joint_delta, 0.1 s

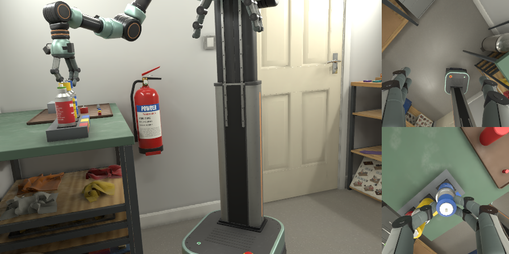R joints 20 25 80 23 -100 167, 515 -408 1024, 0 0 -100, -99 -14 0, 26, tips 0 -22 145, 12 23 146, -12 21 147. L joints 39 -1 76 -1 -115 90, 596 233 1135, 0 0 -100, 0 -100 0, 126, tips 0 75 145, 12 -74 147, -12 -74 147. Torso joints 945. Base. Camera 1282 506 1058, -86 -48 -20, -47 88 -6

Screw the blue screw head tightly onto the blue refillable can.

R500500501500499498485t500514495i500489497m500489497 B500500500
